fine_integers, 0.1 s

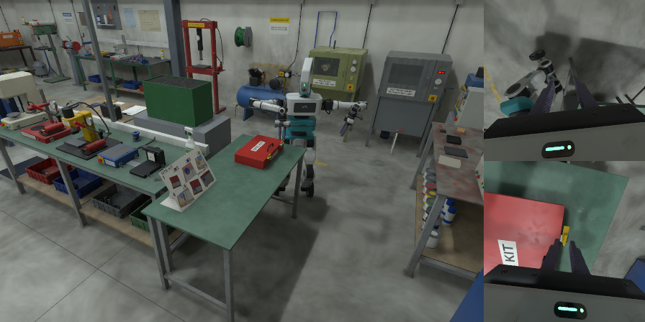R 428 -226 138, 12 0 -99, 44 90 6, 26. L 329 322 150, -5 -29 -95, 99 -17 0, 50. Base. Camera 2701 -496 1219, -87 -3 -50, -3 100 0
42836,-22608,13812,6904,29425,492,2589,32851,32243,15030,22368,18887,-3403,4986,0,0,0

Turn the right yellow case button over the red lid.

43023,-22617,12071,6979,29428,538,2589,32853,32251,15021,22366,18892,-3407,4986,-5,-1,-2
